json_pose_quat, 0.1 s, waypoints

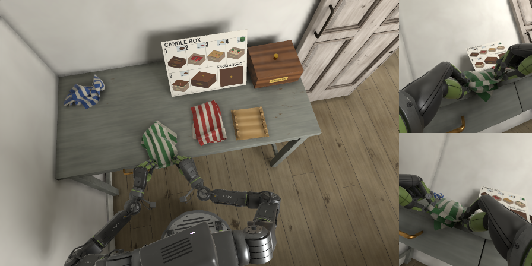R 458 26 828, 67 52 -53, 62 0 79, 0, tips 13 41 125, 24 47 125, 9 54 125, -10 43 56, -22 42 51. L 457 131 830, 67 -53 -53, -62 0 -78, 0, tips 14 -40 125, 26 -50 126, 7 -53 127, -10 -42 60, -21 -40 54. Base. Camera 104 -56 2052, 36 -5 -93, -17 -98 -2
{"right": {"position": [0.458, 0.026, 0.828], "rotation": [0.125, 0.528, 0.697, 0.468], "gripper": 0.000, "thumb": [0.013, 0.041, 0.125], "index": [0.024, 0.047, 0.125], "middle": [0.009, 0.054, 0.125], "ring": [-0.010, 0.043, 0.056], "little": [-0.022, 0.042, 0.051]}, "left": {"position": [0.457, 0.131, 0.830], "rotation": [0.120, -0.530, 0.696, -0.470], "gripper": 0.000, "thumb": [0.014, -0.040, 0.125], "index": [0.026, -0.050, 0.126], "middle": [0.007, -0.053, 0.127], "ring": [-0.010, -0.042, 0.060], "little": [-0.021, -0.040, 0.054]}, "base": [0.000, 0.000, 0.000]}

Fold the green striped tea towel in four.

{"right": {"position": [0.459, 0.026, 0.826], "rotation": [0.124, 0.529, 0.698, 0.467], "thumb": [0.018, 0.069, 0.112], "index": [0.019, 0.036, 0.119], "middle": [0.005, 0.041, 0.119], "little": [-0.021, 0.041, 0.052]}, "left": {"position": [0.458, 0.131, 0.827], "rotation": [0.117, -0.531, 0.697, -0.467], "thumb": [0.017, -0.056, 0.119], "index": [0.022, -0.041, 0.122], "middle": [0.006, -0.042, 0.122], "ring": [-0.010, -0.042, 0.058], "little": [-0.021, -0.040, 0.055]}}
